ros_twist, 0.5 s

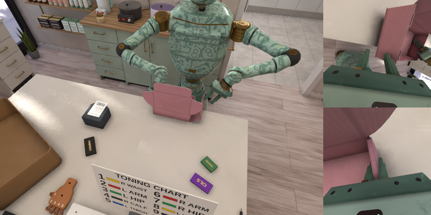R 493 -160 26, 56 -1 -83, 0 -100 1, 9. L 405 152 86, 25 -48 -84, 2 -86 50, 40. Base. Camera 1247 110 938, -63 -19 -76, -28 96 -1

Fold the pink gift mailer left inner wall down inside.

right_twist: {linear: {x: 0.000, y: 0.000, z: 0.000}, angular: {x: 0.00, y: 0.00, z: 0.00}}
right_gripper: {position: 0.005}
left_twist: {linear: {x: 0.011, y: -0.161, z: -0.016}, angular: {x: 0.02, y: 0.16, z: -0.09}}
left_gripper: {position: 0.042}
cmd_vel: {linear: {x: 0.000, y: 0.000}, angular: {z: 0.000}}
